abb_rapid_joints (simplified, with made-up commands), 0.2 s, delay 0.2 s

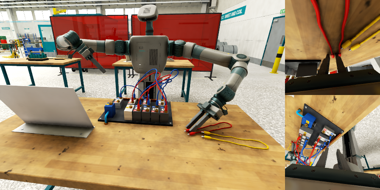R joints 107 74 -97 121 -44 82 109, 392 -276 1121, -29 56 -78, -88 -47 0, 34. L joints 71 63 -94 96 -60 33 -56, 641 276 877, 32 -67 -67, 90 43 0, 23. Torso joints 730. Base. Camera 1347 117 1327, -93 -12 -36, -13 99 0
T_ROB_R: MoveAbsJ [106.8,74.2,-96.6,121.2,-44.5,82.5,108.6], v10, fine, tool0;
T_ROB_R: g_MoveTo 34.4;
T_ROB_L: MoveAbsJ [70.9,63.1,-93.7,96.5,-60.4,33.1,-56.2], v10, fine, tool0;
T_ROB_L: g_MoveTo 23.4;
Set_torso [730.4];
Set_base [0.0,0.0,0.0];

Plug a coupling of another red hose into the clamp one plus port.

T_ROB_L: MoveAbsJ [71.2,62.4,-94.0,96.4,-61.2,32.7,-55.2], v20, fine, tool0;
Set_base [0.0,-0.1,0.0];
